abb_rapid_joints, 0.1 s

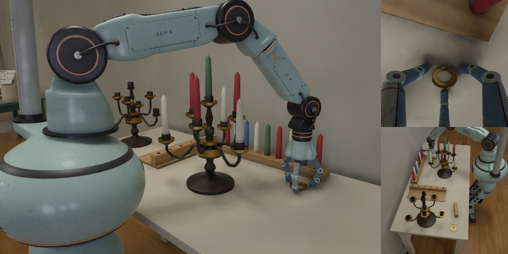R joints 24 70 66 2 39 80, 553 -258 735, 0 -1 -100, -26 -97 1, 67, tips 0 -42 147, 36 21 147, -36 20 146. Torso joints 313. Base. Camera -287 -653 1172, 66 71 -26, 73 -69 -3
MoveAbsJ [23.9,69.6,66.5,2.2,39.5,79.7], vmax, fine, tool0;
g_MoveTo 67.0;
Set_thumb [0.0,-41.8,146.6];
Set_index [35.8,21.0,146.6];
Set_middle [-35.8,20.3,146.5];
Set_torso [313.3];
Set_base [0.0,0.0,0.0];

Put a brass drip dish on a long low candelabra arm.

MoveAbsJ [24.2,70.1,65.7,2.9,40.0,78.8], vmax, fine, tool0;
g_MoveTo 67.1;
Set_thumb [0.0,-41.9,146.7];
Set_index [36.0,21.1,146.7];
Set_middle [-35.3,20.3,146.5];
